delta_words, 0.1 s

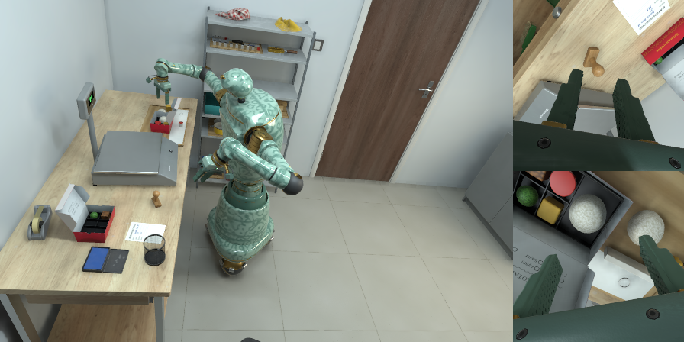R -431 995 1920, 0 100 -2, -73 2 68, 77. L -103 924 1117, -55 83 -2, -69 -47 -55, 31. Base. Camera 1157, 9 60 79, 99 -15 0

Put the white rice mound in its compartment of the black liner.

R left 6 down 5 away 12 tipnear 1 cw 2 tipleft 2 L right 0
